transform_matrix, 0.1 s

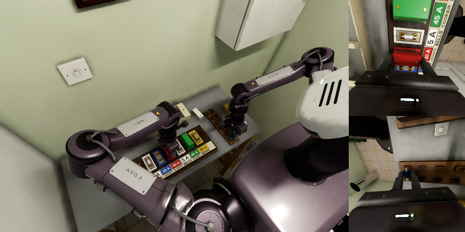R 313 -220 881, -24 0 -97, 97 1 -24, 20. L 405 124 932, 0 0 -100, -100 0 0, 71. Base. Camera 83 298 1734, 48 -30 -82, -51 -86 2
right matrix: -0.010 0.971 -0.240 0.313 1.000 0.010 -0.003 -0.220 0.000 -0.240 -0.971 0.881; gripper: 0.020
left matrix: 0.001 -1.000 -0.001 0.405 -1.000 -0.001 -0.002 0.124 0.002 0.001 -1.000 0.932; gripper: 0.071
base: 0.000 0.000 0.000

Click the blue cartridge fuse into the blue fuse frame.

right matrix: -0.010 0.971 -0.240 0.313 1.000 0.010 -0.002 -0.221 0.000 -0.240 -0.971 0.880
left matrix: 0.000 -1.000 -0.001 0.404 -1.000 0.000 -0.001 0.124 0.001 0.001 -1.000 0.929; gripper: 0.061
